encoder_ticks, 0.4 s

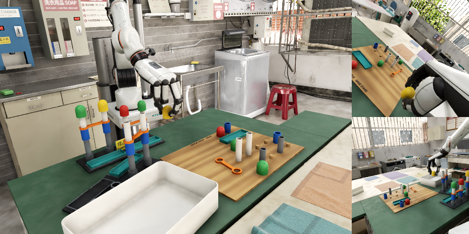R joints 17 7 108 29 46 -78, 640 -53 1029, 6 3 -100, 92 39 7, 31, tips 21 38 177, 34 90 178, 9 91 178, -14 59 82, -31 58 74. Torso joints 478. Base. Camera 1417 -451 1317, -82 46 -34, 50 86 -6
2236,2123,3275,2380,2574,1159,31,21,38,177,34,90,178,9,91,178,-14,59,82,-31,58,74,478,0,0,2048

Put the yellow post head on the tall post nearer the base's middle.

2325,2171,3122,2296,2742,1110,15,23,51,174,33,85,176,9,86,176,-15,60,81,-30,58,75,478,0,0,2048
